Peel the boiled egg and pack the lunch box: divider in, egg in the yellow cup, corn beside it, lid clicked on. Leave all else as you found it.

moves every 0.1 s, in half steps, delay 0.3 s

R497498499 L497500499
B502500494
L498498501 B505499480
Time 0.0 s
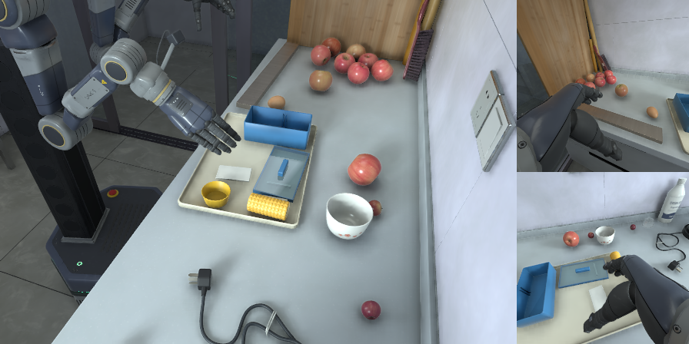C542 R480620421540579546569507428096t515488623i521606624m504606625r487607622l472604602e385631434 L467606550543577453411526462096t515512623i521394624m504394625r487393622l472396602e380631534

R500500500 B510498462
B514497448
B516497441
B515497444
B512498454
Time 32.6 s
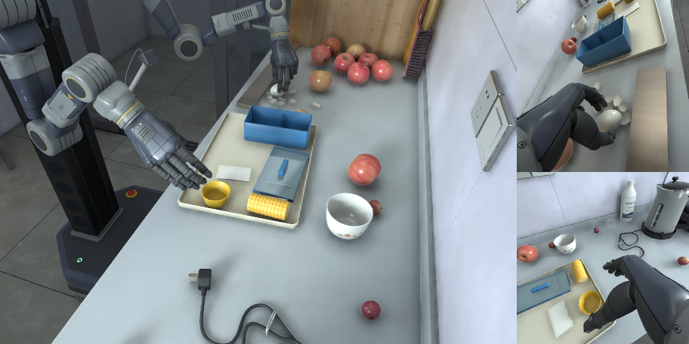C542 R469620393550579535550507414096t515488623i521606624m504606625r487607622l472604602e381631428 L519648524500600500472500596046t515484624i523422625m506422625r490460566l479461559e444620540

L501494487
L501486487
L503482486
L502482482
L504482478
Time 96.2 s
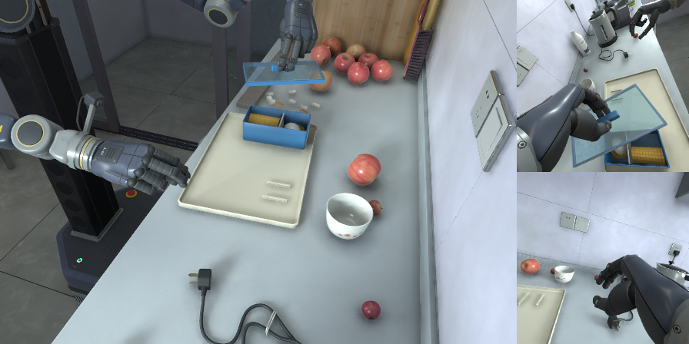C542 R466614370570570512566442453020t515530624i523564625m506564625r490540566l478539559e334589377 L517597455482598498494501600009t515465624i523441625m506441625r490458556l478458551e475586524

L497608517500518500500e483530507
L496584512500510500500e488522501
L497556507500506500500e493512497
L498526504
hold
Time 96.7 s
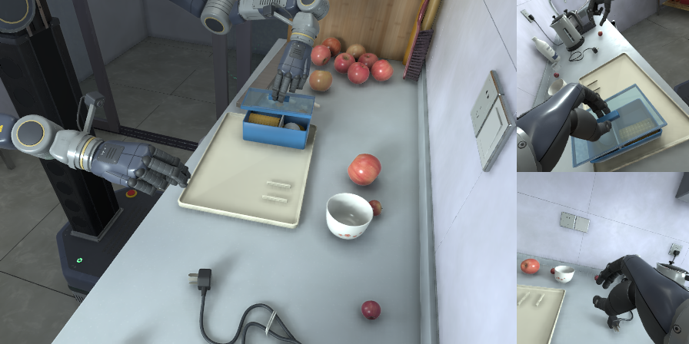C542 R466614370570570512566442453020t515530624i523564625m506564625r490540566l478539559e334589377 L516625463482598503522501598009t515465624i523441625m506440625r490458556l478458551e473592526

hold
hold
hold
L499510503
L498520504500498500500
L497520502
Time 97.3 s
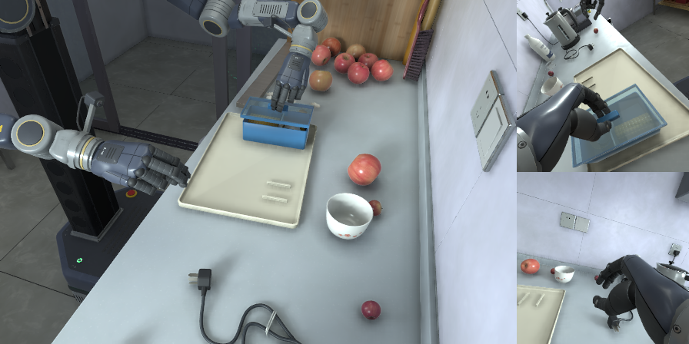C542 R466614370570570512566442453020t515530624i523564625m506564625r490540566l478539559e334589377 L516630463482598503524501597009t515465624i523441625m506440625r490458556l478458551e471594526

L498512501
L498510501
L499508503
L499504503
hold
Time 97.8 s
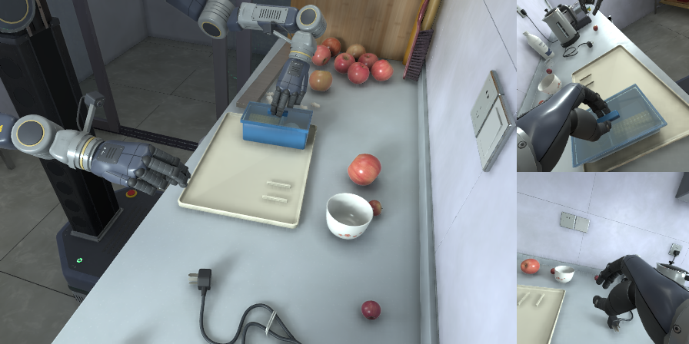C542 R466614370570570512566442453020t515530624i523564625m506564625r490540566l478539559e334589377 L516634463482598503523501597009t515465624i523441625m506440625r490458556l478458551e471595526

L497498502
hold
hold
hold
hold
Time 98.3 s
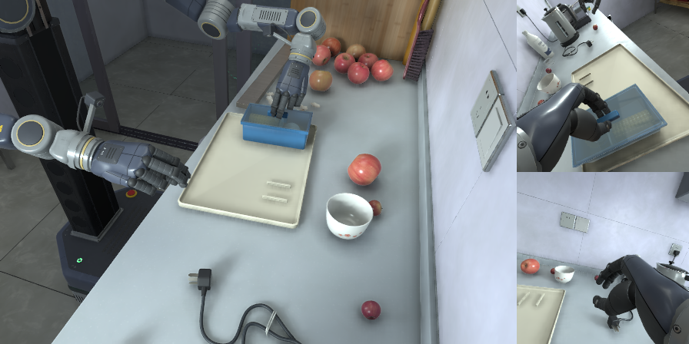C542 R466614370570570512566442453020t515530624i523564625m506564625r490540566l478539559e334589377 L516635463482598503523501597009t515465624i523441625m506441625r490458556l478458551e470596526

hold
hold
L498506501
L498514501
L497518502
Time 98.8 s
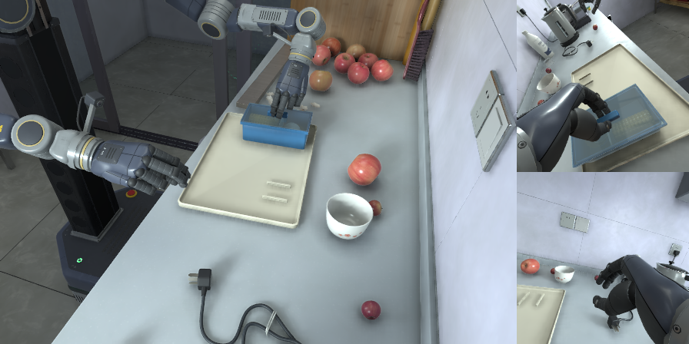C542 R466614370570570512566442453020t515530624i523564625m506564625r490540566l478539559e334589377 L516635463482598503523501597009t515465624i523441625m506440625r490458556l478458551e470596526

L498526504
L498532504
L498538504
L498544504
L498548504
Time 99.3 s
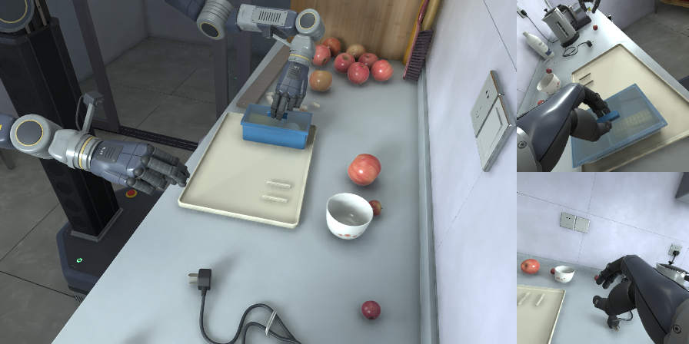C542 R465614370570570512566442453020t515530624i523564625m506564625r490540566l478539559e334589377 L516636463482598502523502597009t515465624i523441625m506441624r490458556l478458551e470596526

L498538504
L498524504
L498510504
L498498504
L498492504
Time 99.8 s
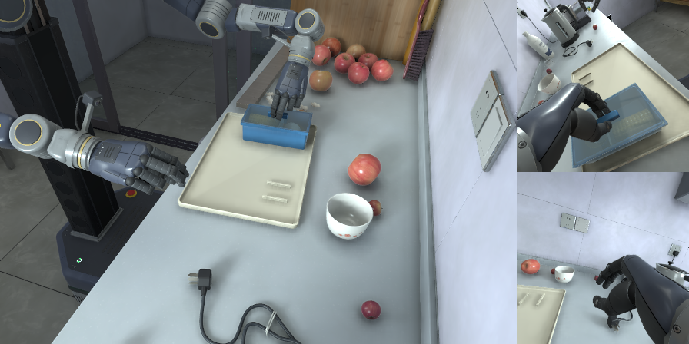C542 R465614370570570512566442453020t515530624i523564625m506564625r490540566l478539559e335590377 L516636463483599502523501597009t515465624i523441625m506441624r490458556l478458551e470596525

L498488504
hold
hold
hold
hold
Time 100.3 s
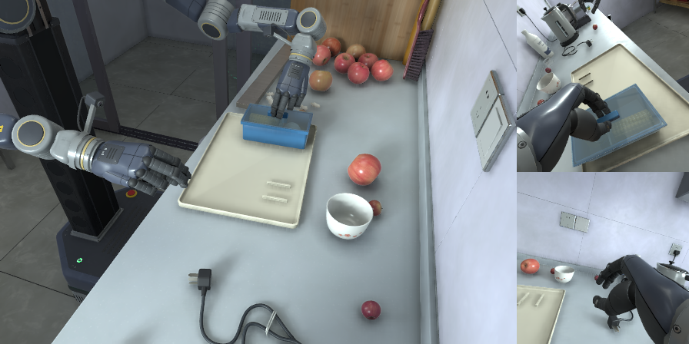C542 R466615370570570512566442453020t515530624i523564625m506564625r490540566l478539559e334589377 L516635463482598504523501597009t514465624i523441625m506441625r490458556l478458551e470596525

L498496501
hold
hold
L498500501
L498502501t502487496i499506498m500507497r500499500
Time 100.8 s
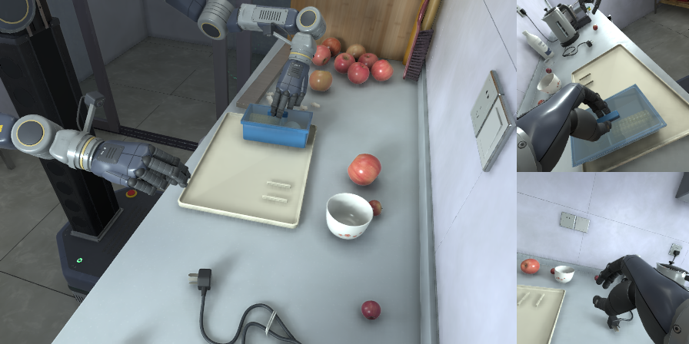C542 R466614370570570512566442453020t515530624i523564625m506564625r490540566l478539559e334589377 L516635463482598503523501597009t514465624i523441625m506441625r490458556l478458551e470596526

L497502502t501496499i500502499m500502499
Lt500501500i500499500m500499500r500501500
Lt500502500i500498500m500498500r500501500
Lt500503500i500497500m500497500
Lt500504500i500496500m500496500
Lt500505500i500496500m500496500r500500503l500501504
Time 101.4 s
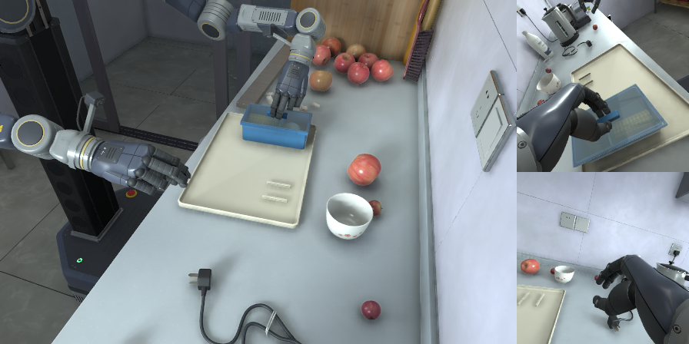C542 R466614370570570512566442453020t515530624i523564625m506564625r490540566l478539559e334589377 L516636463482598503523501597011t515466625i523440625m506440625r490458556l478458551e470596526

Li500497500r500501504l500501503
Lr500501507l501502505
Lm500499500l500500503
L498496501r500500504l500499503
L498480501l500500502
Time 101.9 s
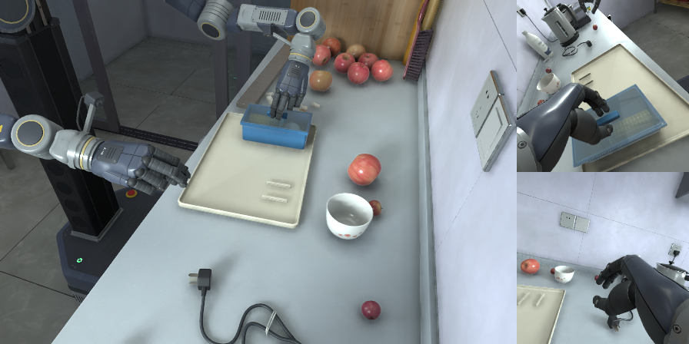C542 R466614370570570512566442453020t515530624i523564625m506564625r490540566l478539559e334589377 L516635463482598503523501597022t514472625i523435625m506434625r490459559l478459554e470596526

L495460503t501504500i500496500m500496500r500500502
L480440513t501512500i500488500m500488500
L462426526t500512500i500488500m500488500l501500501
L442428539e488520542
L428438547t500504500e480528545
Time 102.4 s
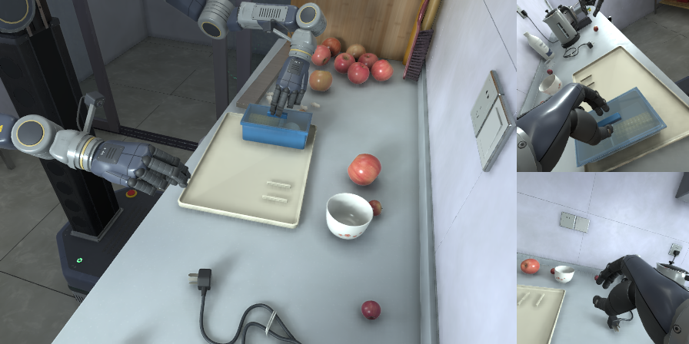C542 R466614370570570512566442453020t515530624i523564625m506564625r490540566l478539559e334589377 L516631463482598503523501597026t515473625i523433625m506433625r490459565l478460558e471595526

L425444546l500501501e479522548
L432450542e488506554
L446462531e494494552
L464476522e498490540
L482488512e500492522
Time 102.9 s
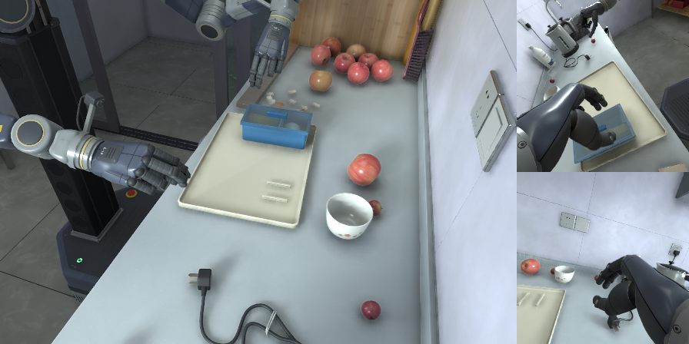C542 R466614370570570512566442453020t515530624i523564625m506564625r490540566l478539559e334589377 L501613473483598503523501597050t515485625i523421625m506421625r490459566l479461559e467601537

hold
hold
hold
L498498501
hold
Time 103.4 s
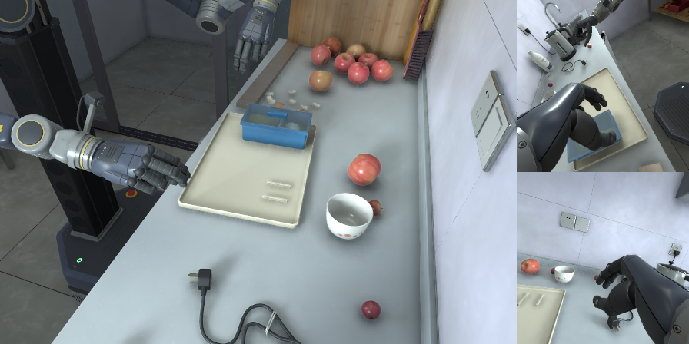C542 R466614370570570512566442453020t515530624i523564625m506564625r490540566l478539559e334589377 L492608478482598503523501597050t515486625i523421625m506421625r490459566l478461560e466600546

hold
hold
hold
hold
hold
